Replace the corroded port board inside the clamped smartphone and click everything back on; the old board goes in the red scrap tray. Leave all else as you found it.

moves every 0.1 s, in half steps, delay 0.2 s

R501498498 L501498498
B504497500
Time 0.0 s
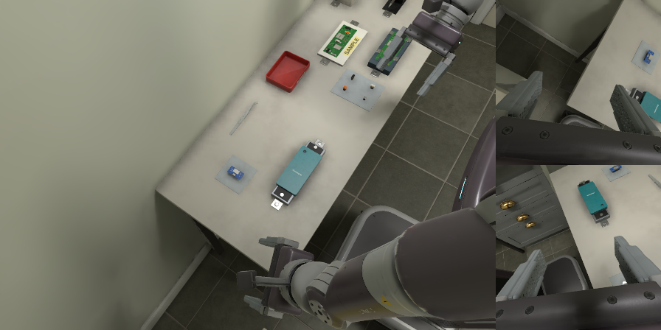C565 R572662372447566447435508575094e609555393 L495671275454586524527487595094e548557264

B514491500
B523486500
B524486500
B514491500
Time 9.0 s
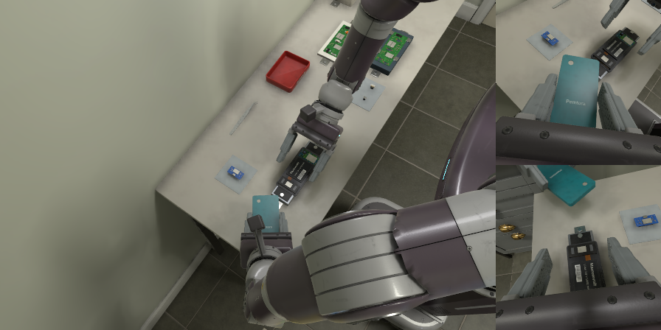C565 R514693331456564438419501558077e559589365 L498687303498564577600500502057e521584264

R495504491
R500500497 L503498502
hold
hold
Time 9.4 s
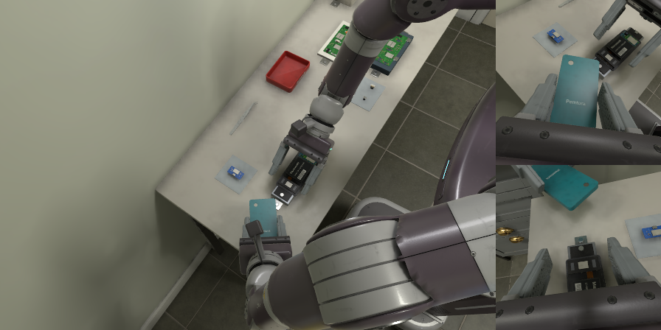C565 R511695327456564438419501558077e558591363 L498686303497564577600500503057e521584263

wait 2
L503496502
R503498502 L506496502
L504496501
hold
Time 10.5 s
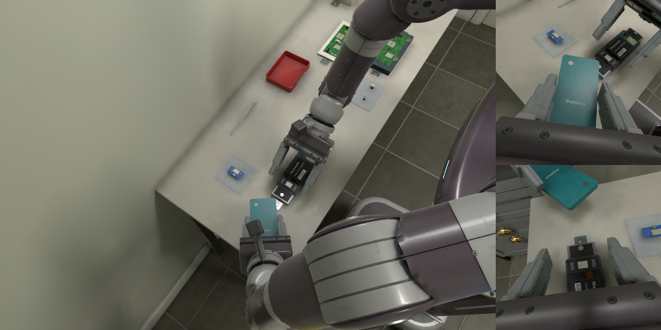C565 R511695328455564438419500558068e558591363 L498686303497564577600500503057e522583263

R502520501
R503516502
R503512502
R502506501
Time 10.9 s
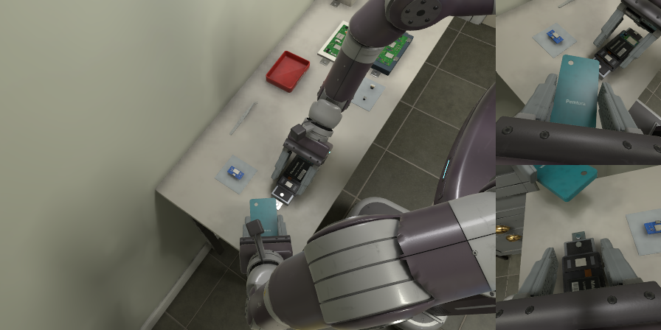C565 R511700328455564438419500558060e557596363 L498686303497564577600500503057e522583263

hold
hold
R503498500500500500460
R503498500500500500460
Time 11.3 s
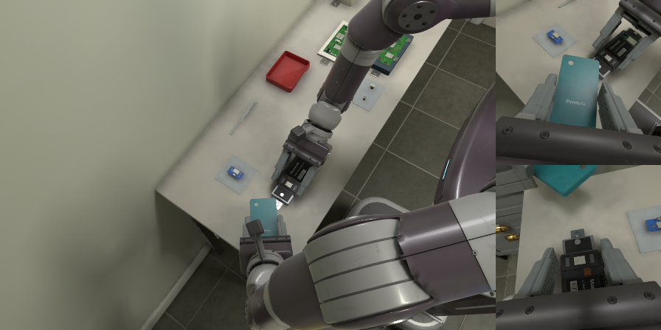C565 R511701328455564438419500558060e557597363 L498686303497564577600500503057e522583263

R503498500500500500460
R503498500500500500490
R503498500500500500490
R503498500499500502490
hold
R503498500500500500500
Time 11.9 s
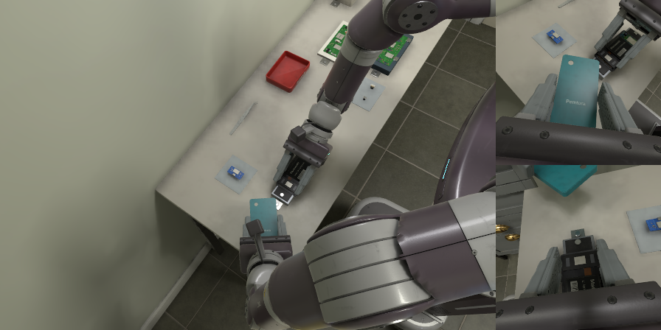C565 R511701328455564438419500559049e557597363 L498686303497564577600500503057e522583263

hold
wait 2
R503490500
R502480501
R501468506
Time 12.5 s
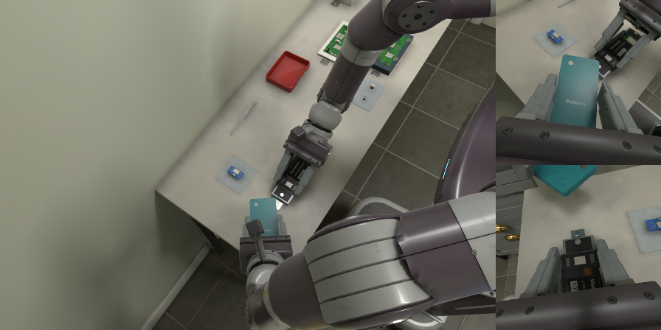C565 R511701328455565438419500559049e557596363 L498686303497564577600500503057e522583263

R500466513500502500500
R492470537500510500500
R479478565500518500500
R472492587500526500500
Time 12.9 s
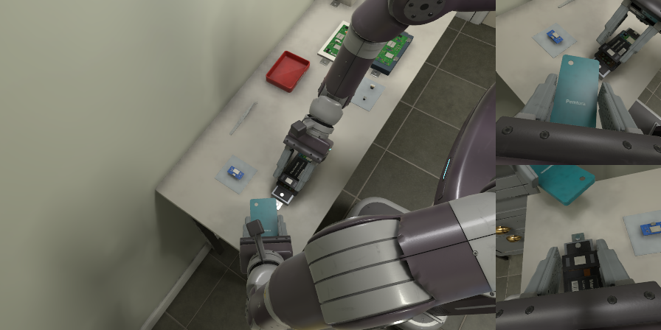C565 R511695330454564439420500560049e558590365 L498686303497564577600500503057e522583263

R470506596500532500500
R474528584500526500500
R482546562502516501500
R490548538502508501500
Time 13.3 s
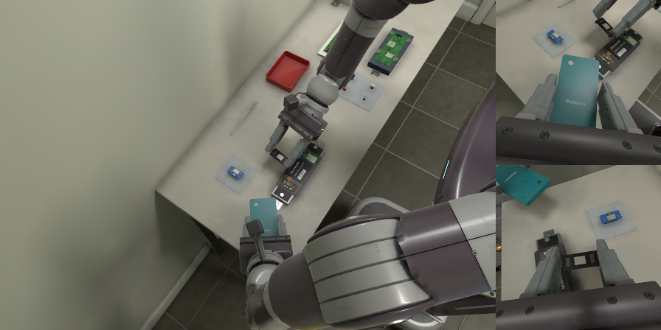C565 R505695348444564448433500574049e560593374 L498686303497564577600500503057e522583263

R496538518
R499526507
R502518501
hold
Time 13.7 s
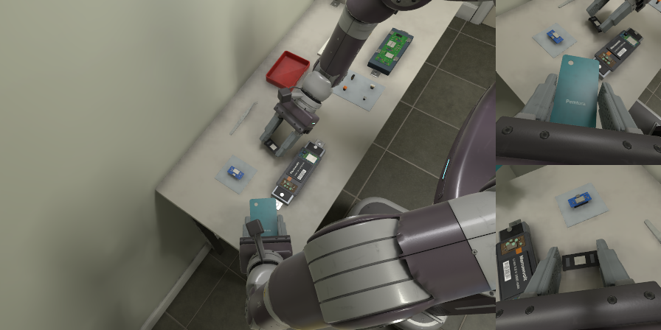C565 R503704355441564451436500577049e559601378 L498686303497564577600500503057e522583263

hold
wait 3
R503500500
hold
hold
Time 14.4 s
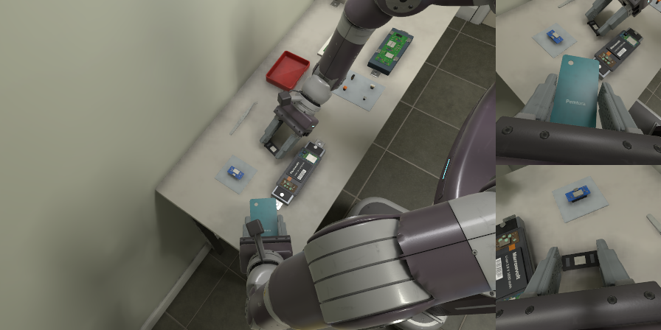C565 R503706355441564451436500577049e559602378 L498686303497564577600500503057e522583263

R503500500500500500511
hold
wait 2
R503490500
R503478500
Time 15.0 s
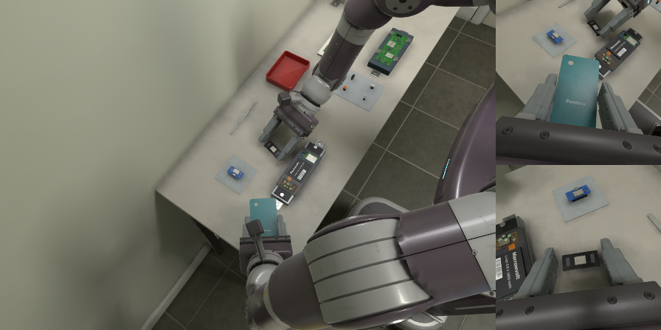C565 R503706355441564451436500577060e559603378 L498686303497564577600500503057e522583263

R505460491
R511442476500498500500
R520444449500488500480
R530466420500476500500
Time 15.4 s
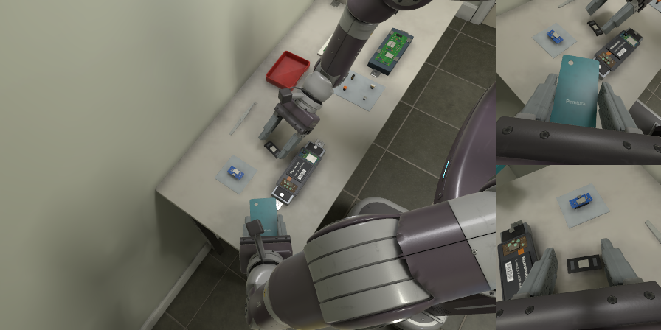C565 R503698353441565451436500577060e560595376 L498686303497564577600500503057e522583263

R537488404499470502476
R536504406499468502500
R530518427498476499500
R519532459498488499500e483528479 Le502500501
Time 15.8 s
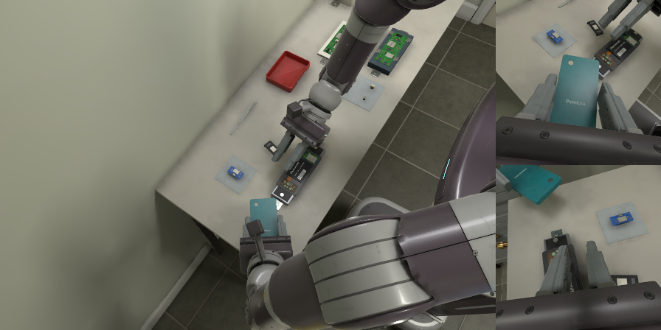C565 R510695334451564441422499563025e559591366 L498686303497564577600500503057e522583263

R510532485
R505526494
R504514498
hold
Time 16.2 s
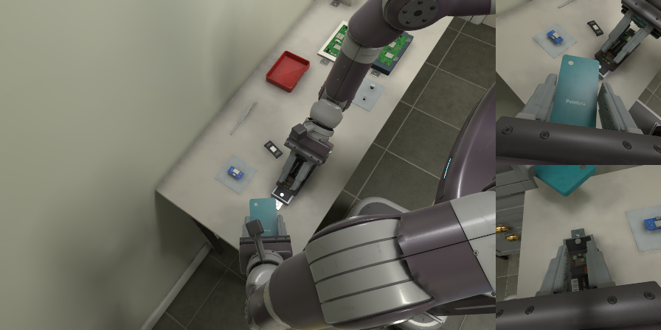C565 R512701328455564438419500559025e556597363 L498686303497564577600500503057e522583263

R502502501
R502502501500500500475
hold
hold
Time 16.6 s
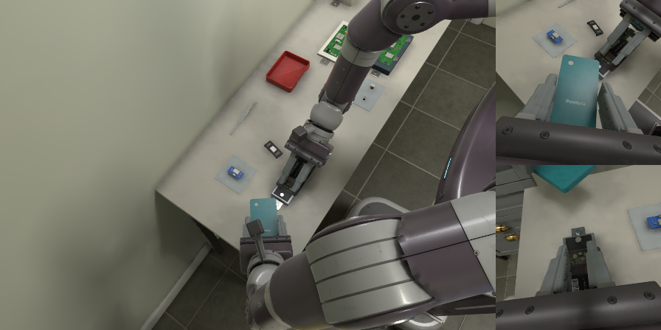C565 R512702328455564438419500559020e556597363 L498686303497564577600501503057e522583263

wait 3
R503492500
R503480502
R504460511
R504448524500502500500
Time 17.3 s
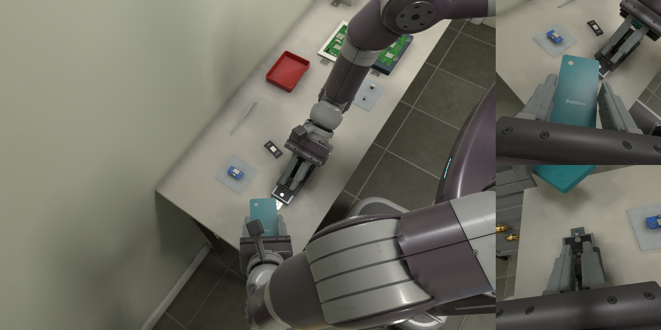C565 R512701328455564438419500559015e557596363 L498686303497564577600500503057e522583263

R503454548500512500500
R499468576499524502500
R499482591499532502500
R500492597500536503500
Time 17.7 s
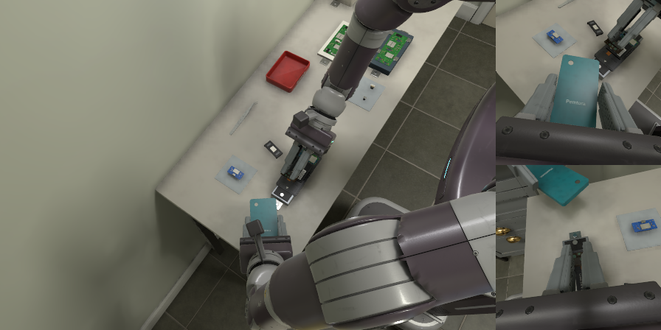C565 R512692336451564441423500564015e560587369 L498686303497564577600500503057e522583263

R500498600502536501500
R500498600500536500500
R500498600499536502500
R502498601500538503500
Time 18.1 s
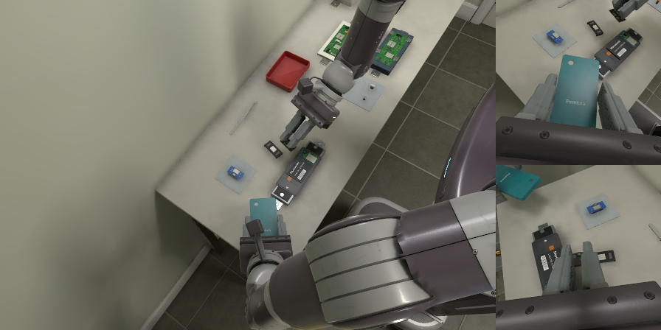C565 R512690357437563455441500581015e564585380 L498686303497564577600500503057e522583263

R502496601502538501500
R504496602502538501500
R504498602500538500500
R504498602499538502500
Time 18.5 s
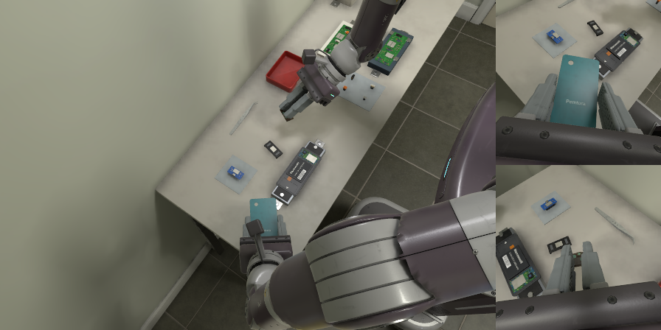C565 R512689378427562473465500594015e568585389 L498686303497564577600500503057e522583263

R504500605500536503500
R505504606502534501500
R505514601500526500500
R505522588500516500500
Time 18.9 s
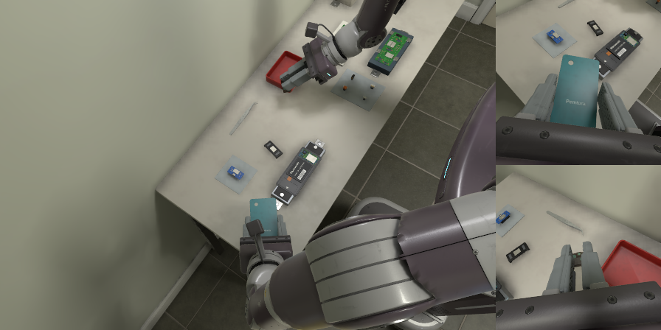C565 R513690400421561492490500600015e573587396 L498686303497564577600500503057e522583263

R504522562500508500500
R503514538
R502508517
hold
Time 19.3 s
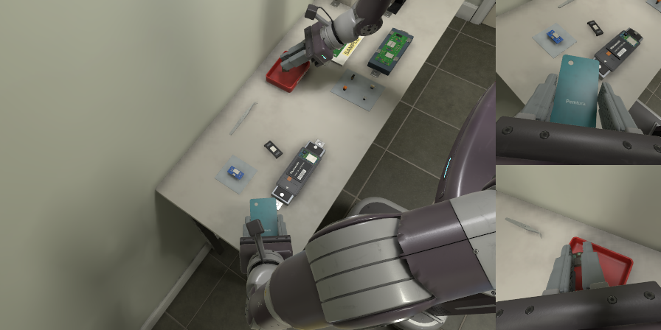C565 R513694416421561500501500600015e575592403 L498686303497564577600501503057e522583263

hold
R503498500
R503500500
R503508500
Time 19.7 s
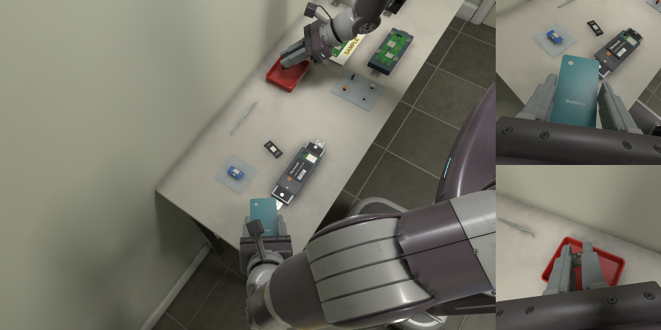C565 R513695417421562501501500600015e575592404 L498686303497564577600500503057e522583263

R503518500
R502530501502502501500
R502536501
R503534500
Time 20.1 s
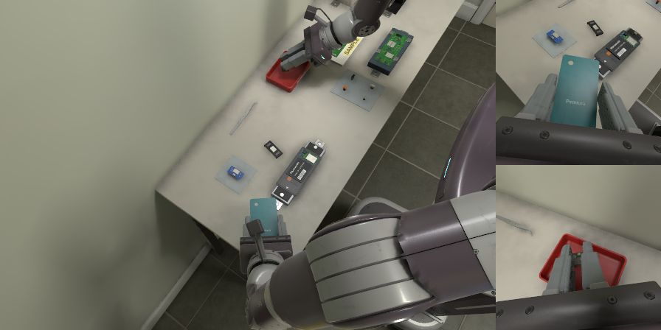C565 R513699417421561501501500600015e575596404 L498686303497564577600501503057e522583263

R503524500
R503516500
R501510498
R500504500
